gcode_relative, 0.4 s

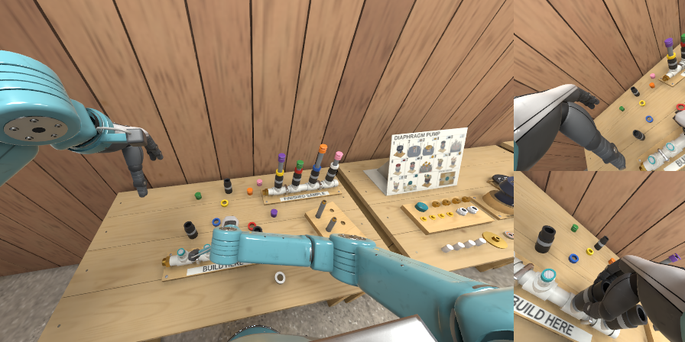R 408 24 127, 1 0 -100, 99 -13 1, 38, tips 17 20 125, 22 73 126, 4 74 125. L 440 172 439, 0 0 -100, -100 0 0, 96, tips 15 12 123, 21 -106 124, 4 -106 125. Base. Camera 122 -14 702, 72 -13 -68, -17 -98 0

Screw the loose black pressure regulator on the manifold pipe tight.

T1 G91 G1 X-2.0 Y-1.1 Z-0.3 A-0.4 B0.6 C45.3 S44.6
T1 M100 (thumb) -1.5 -4.1 0.1
T1 M100 (index) -1.1 3.1 0.1
T1 M100 (middle) 0.0 1.5 0.0
